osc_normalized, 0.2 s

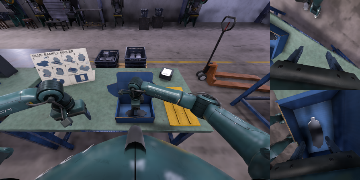R 431 -4 83, 0 -1 -100, 100 1 0, 68. L 313 273 161, 1 0 -100, -34 94 0, 77. Base. Head 0 46. Camera 110 0 585, 70 0 -72, 0 -100 0

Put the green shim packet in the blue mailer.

[-0.051, -0.085, 0.154, -0.004, 0.001, 0.055, -0.34, 0.000, 0.000, 0.000, 0.000, 0.000, 0.000, -0.41, 0.000, 0.000, 0.000, 0.000, 0.000]
